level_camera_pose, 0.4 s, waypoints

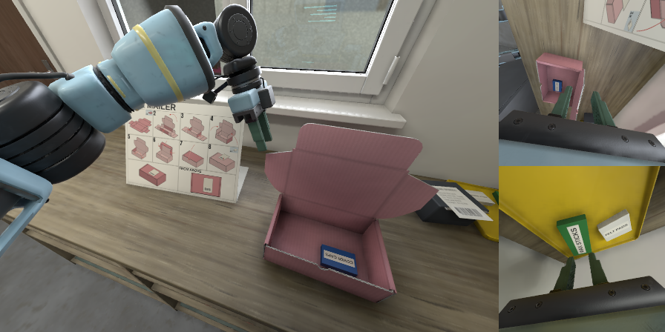R 819 370 317, 34 81 49, -82 -1 58, 26. L 36 204 347, 32 94 -12, 35 0 94, 36. Base. Camera 442, 0 63 78, 100 0 0
R705592329534581549418499558026 L509551337532594488535500594036 B500500500

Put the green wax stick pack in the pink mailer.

R705592329534581549418499558021
